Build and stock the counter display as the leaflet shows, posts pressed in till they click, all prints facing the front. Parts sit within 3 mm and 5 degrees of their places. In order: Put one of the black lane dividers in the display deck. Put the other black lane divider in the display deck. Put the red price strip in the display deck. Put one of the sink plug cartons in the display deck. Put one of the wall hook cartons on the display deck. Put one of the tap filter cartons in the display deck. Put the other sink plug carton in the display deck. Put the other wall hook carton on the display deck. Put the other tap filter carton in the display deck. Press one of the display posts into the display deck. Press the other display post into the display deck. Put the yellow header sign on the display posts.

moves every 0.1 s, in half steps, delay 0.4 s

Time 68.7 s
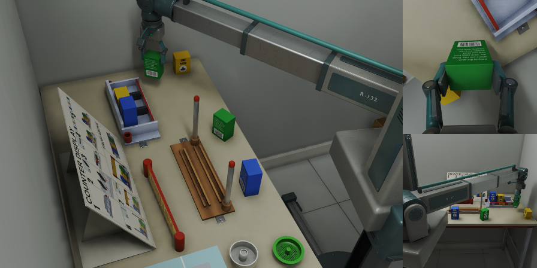C545 R464743587500600500405500530057e486687574

R431508453500570500500
R441512460499560501500
R456512470500544503500
R472510480500530503500
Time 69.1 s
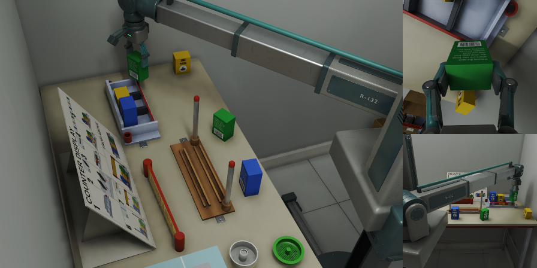C545 R451740578500600500428500569057e473685566

R486506489
R496504496500506500500
R499502499
hold
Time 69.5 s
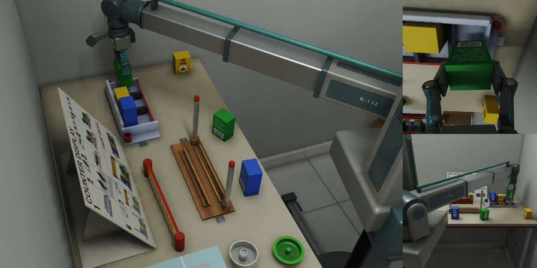C545 R440742570500600500458500591057e463686560

hold
R487506496
R479514493
R477530491
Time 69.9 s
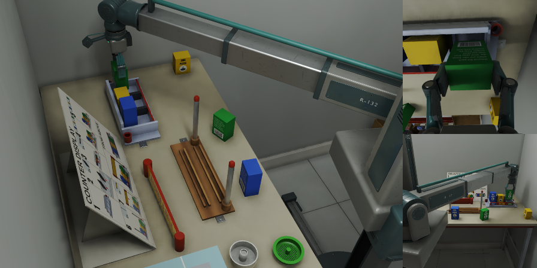C545 R439743569500600500464500593057e462687559

R487540496
R499542499
R500536500
R500526500500502500500
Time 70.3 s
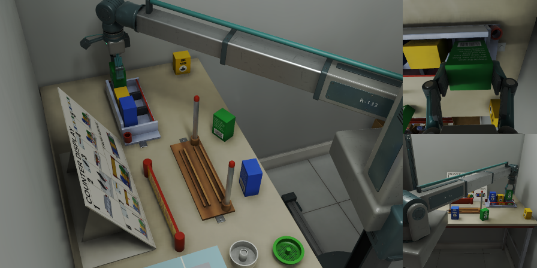C545 R437744568500600500464500593057e460688558

R500518500
hold
hold
hold
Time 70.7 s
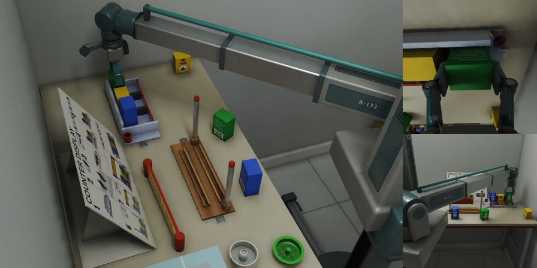C545 R436751568500600500464500593057e459694558

R500500500500500500508
hold
hold
hold
hold
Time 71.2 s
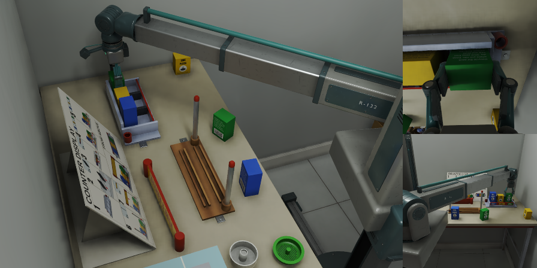C545 R436753568500600500465500594057e459696558

hold
R500484500
R500468500500500500509
R500452500
R501450501500498500500
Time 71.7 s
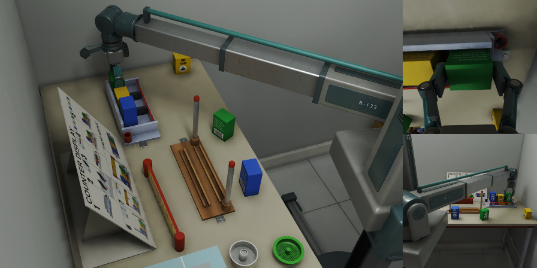C545 R436753568500600500465500594065e459696558

R507456507501494499500
R518466516500484497500
R539480531501470496500
R559490548503454494500
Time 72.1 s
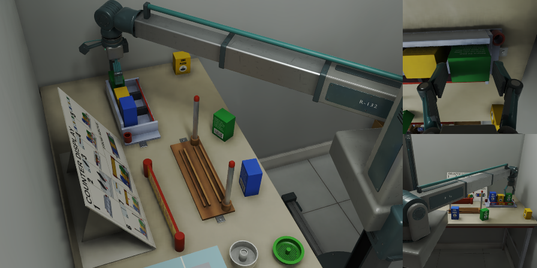C545 R436747568500600500465500594069e459692558

R582500565504436493500
R597506578506424492500
R604512585507416493500
R609518590509414494500
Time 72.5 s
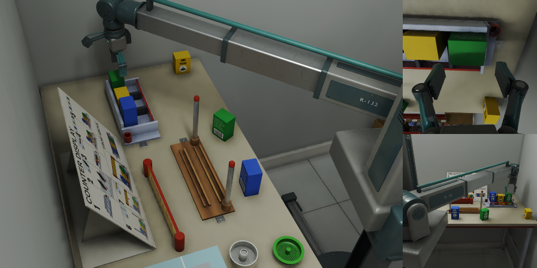C545 R440742571501600501454500589074e461686560

R607522588507412496500
R607524588506412497500
R607524588506412497500
R604524585504414499500
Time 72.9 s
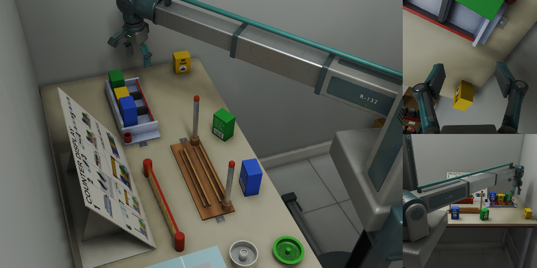C545 R456743585504600506420500560074e473687569

R596524577504422499500
R580522567503434500500
R559520548501452501500
R538516533500468500500
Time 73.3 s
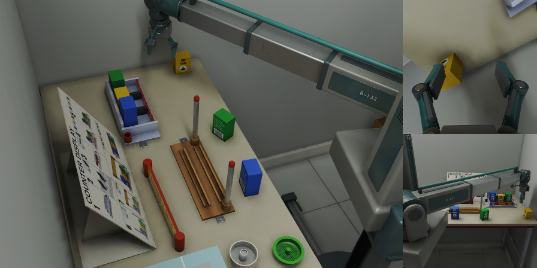C545 R474747600501599511401500512074e492690579

R520510517500482500500
hold
hold
hold
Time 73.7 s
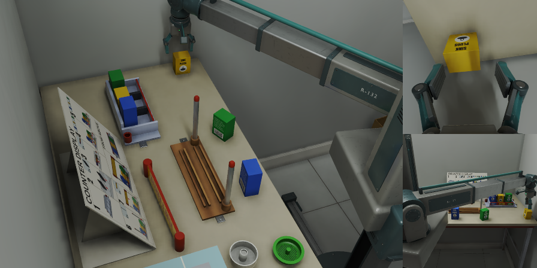C545 R488751611497599512403500475074e508694589

R500518500
R501536499
R501550499
R500548500
R500538500
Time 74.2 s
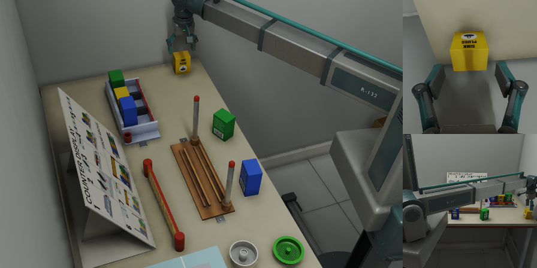C545 R489752613496599511405500469074e511695591

R500524500
hold
R500502500
R500500500500500500481
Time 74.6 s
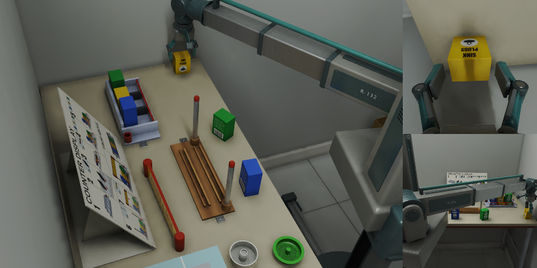C545 R489759613496599511405500470074e511701590

hold
hold
hold
hold
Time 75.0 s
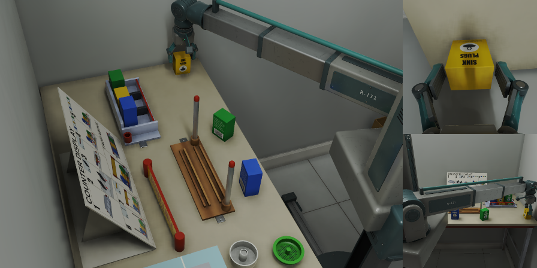C545 R489762613496599511405500470074e511704591

hold
hold
hold
R500488500
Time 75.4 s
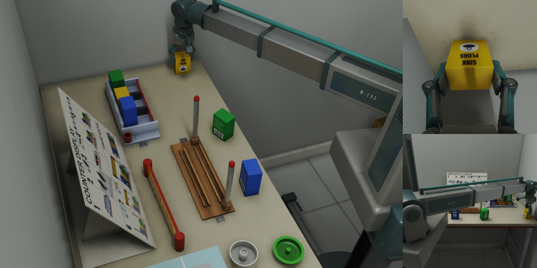C545 R489762613496599511405500470057e511704591

R499476499
R494466491500492500500
R489464480500484500500
R476464459500466500500
R463464438500450500500
R451464414500430500500
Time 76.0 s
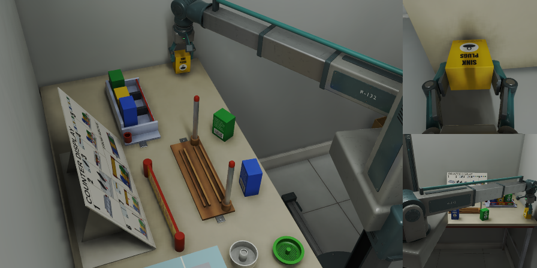C545 R489759612496599511405500470057e511703590

R441464398500418500500
R435468389500410500500
R434472385500408500500
R434476385500408500500
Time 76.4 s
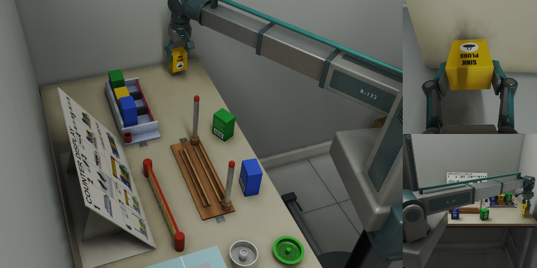C545 R485753605494599510413500450057e509697586

R434480385500406500500
R434486385500406500500
R434492388500408500500
R441498398500418500500
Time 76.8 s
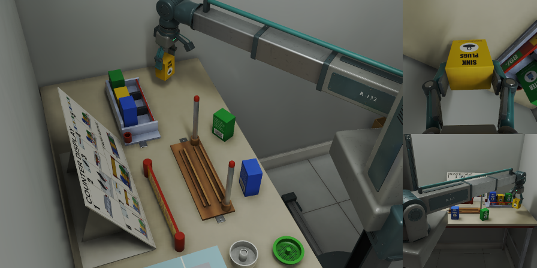C545 R474748586490599506451500413057e502692571

R451502414500430500500
R465504436500448500500
R476504456499464501500
R487502479
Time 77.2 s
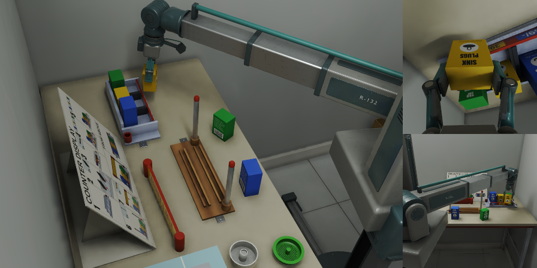C545 R463745566488599500504501400057e493690557

R494502491
R499500499499498499500
hold
hold
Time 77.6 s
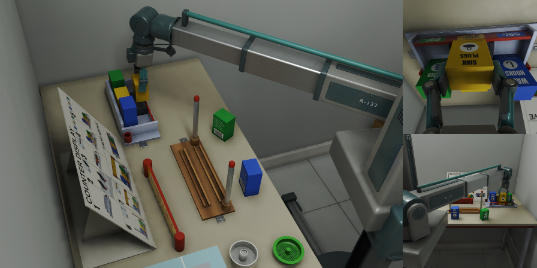C545 R457746555489599496534501406057e487690547

R490508496
R482516493
R480530491
R490538496
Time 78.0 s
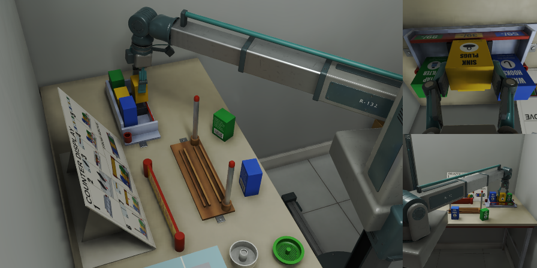C545 R457746555489599496536500407057e486690547

R499540499
R501538501
R500528500
R500518500
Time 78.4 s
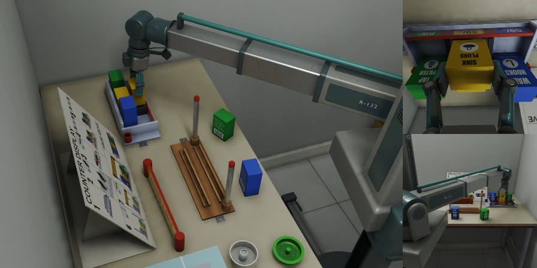C545 R454749553489599496536500407057e483692546

hold
hold
hold
R500500500500500500508
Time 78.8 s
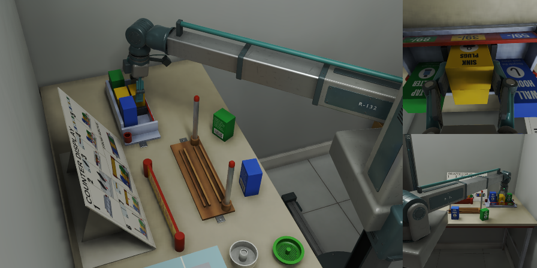C545 R454756553489599496536500407057e483698546

hold
hold
hold
hold
hold
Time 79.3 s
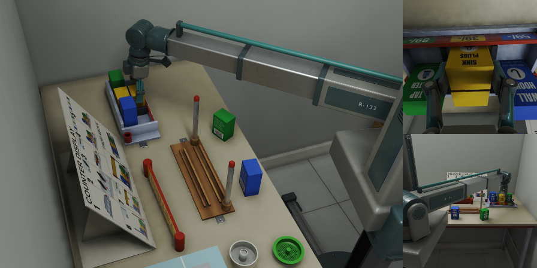C545 R454756553489599496536500407058e483699546

R500486500500500500509
R500470500
R500452500
R501442499
R507436493
R518434485500500497500
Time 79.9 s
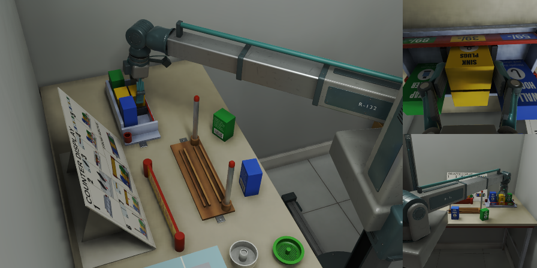C545 R454756553489599496536500407065e483699546

R540430466503502494500
R560432449504502490500
R581432428506502489500
R595434414504504487500
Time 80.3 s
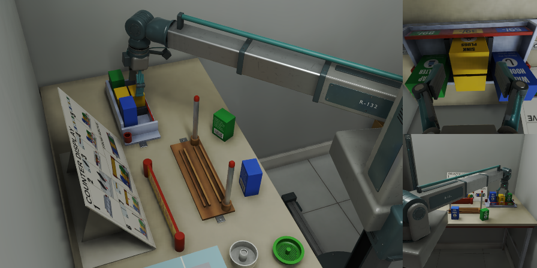C545 R454747553489599496536500407074e483691546

R604436406503504486500
R606440406503504486500
R606444406503502486500
R608450407504504487500
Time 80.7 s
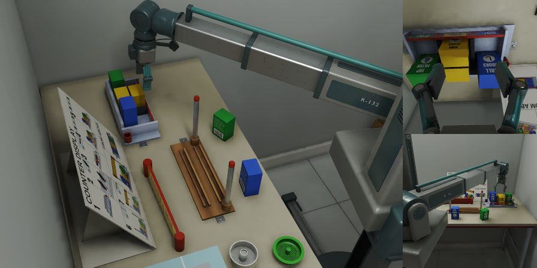C545 R463735546493600498535500406074e490680538

R608458404504504487500
R606466406503504489500
R605476404501504490500
R606488406501504490500
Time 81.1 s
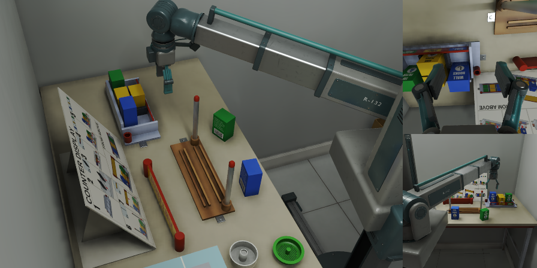C545 R481724530501600500533500406074e504671522

R606504406
R606518406501502493500
R606538406501504493500
R608556404501504493500
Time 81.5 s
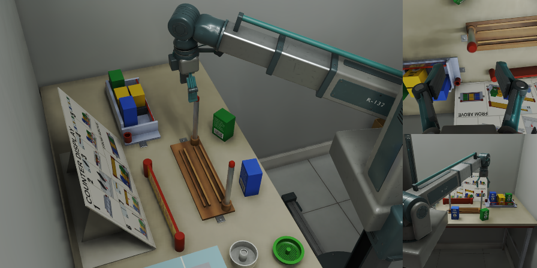C545 R500717513507600503530500405074e520666506

R605574404500504494500
R604584408
R594588416499504499500
R581586428
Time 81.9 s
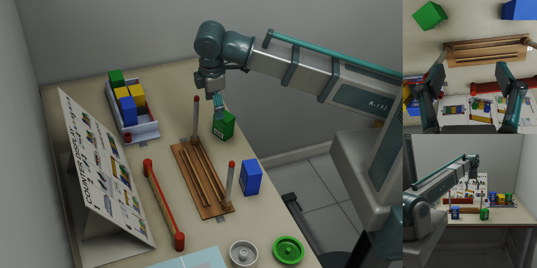C545 R519720497512599504529500404074e536668491

R560576446
R538562465
R520538483
R507518493
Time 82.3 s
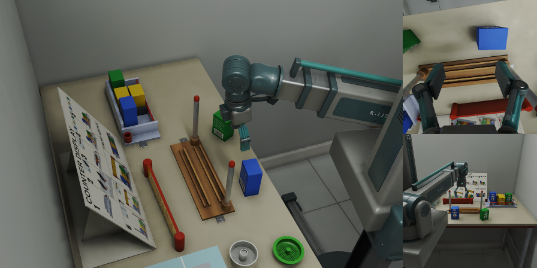C545 R537733481514599504527500404074e554680478

R501504499
hold
hold
R500518500
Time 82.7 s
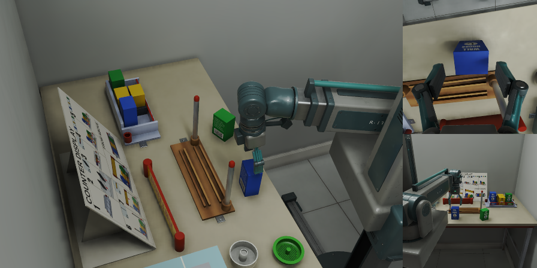C545 R545745474514599504526500403074e562690472

R499534499
R499548499501500499500
R497548500
R499538501
R500524500
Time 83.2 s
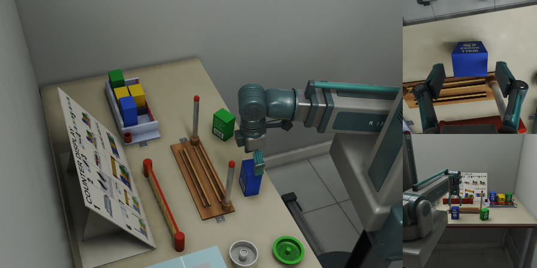C545 R546746474514599504526500403074e563691472

R500512500
hold
hold
R500500500500500500481
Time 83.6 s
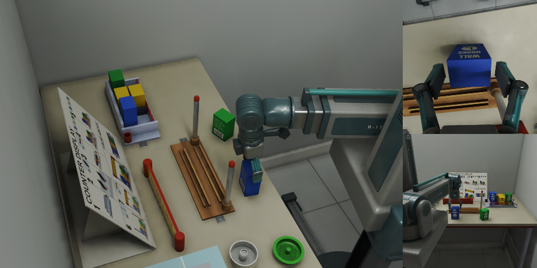C545 R545754473515599504526500403074e562697471

hold
hold
hold
hold
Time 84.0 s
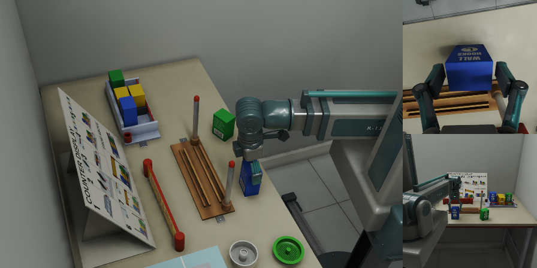C545 R545756473515599504526500403074e562698471

hold
hold
hold
R487480504
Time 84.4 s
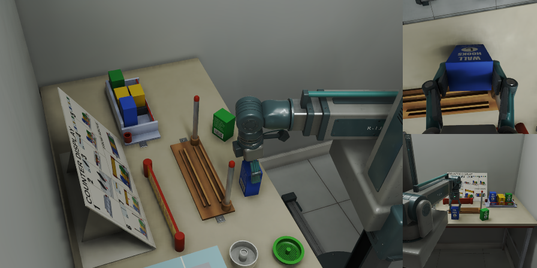C545 R545755473515599504526500403057e562698471

R472462508
R442450518500498500500
R416454527
R387460539499496499500
R368466552
R360472563500496500500
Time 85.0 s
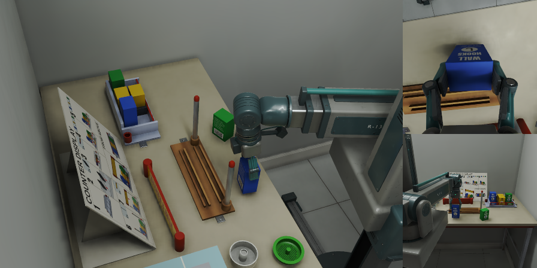C545 R543752474515599504526500403057e560696472

R363476569500496500500
R368480577501494501500
R371482583
R377486591501496501500
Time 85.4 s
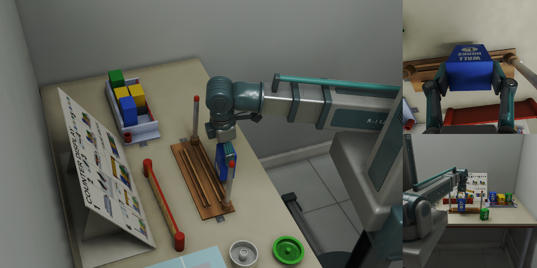C545 R523745481515599504528499404057e543690477

R382488597500496500500
R389490604500494500500
R395492610
R399496617501496501500
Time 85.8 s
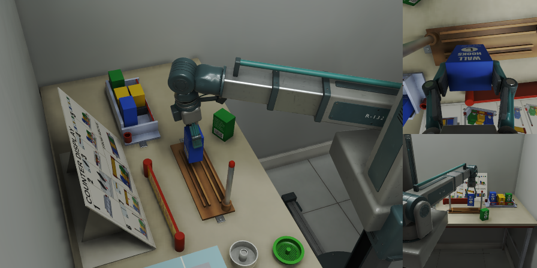C545 R500741494515599504530500405057e519687487

R405498620501496501500
R418500616501496501500
R433500600
R454502576500498500500
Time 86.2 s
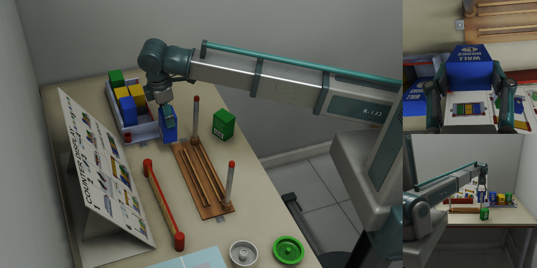C545 R481740512515599504533499406057e499685502

R472502551
R484502527
hold
R499500501501498501500
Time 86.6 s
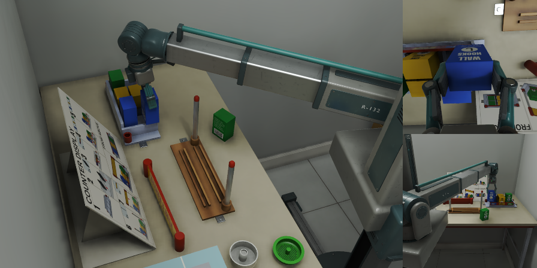C545 R466740531515599505535500406057e483685520

hold
hold
R489506497
R480516494
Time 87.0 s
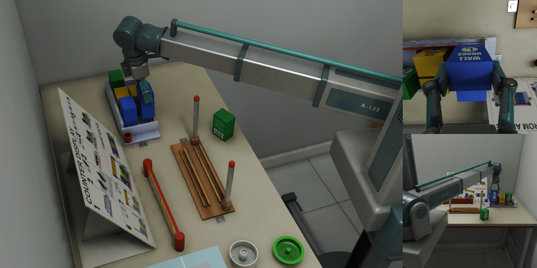C545 R463740536515599505535499406057e479685526

R480530494
R487540496
R496542499
R500538500
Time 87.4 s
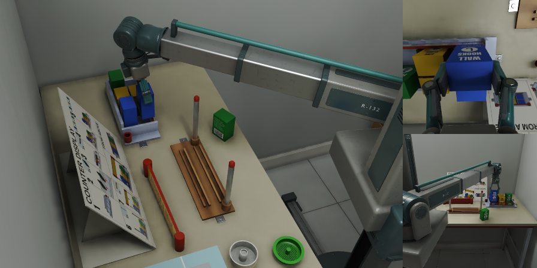C545 R463740536514599505536500407057e479685526

R500526500
R500516500
hold
hold
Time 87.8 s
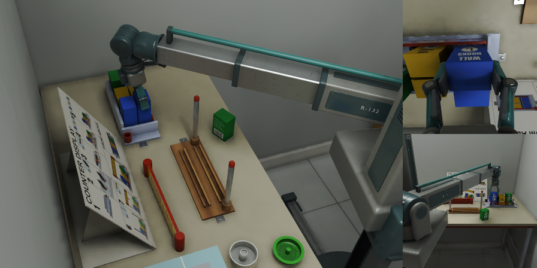C545 R461747535514599505536500407057e477690525

hold
hold
R500500500500500500508
hold
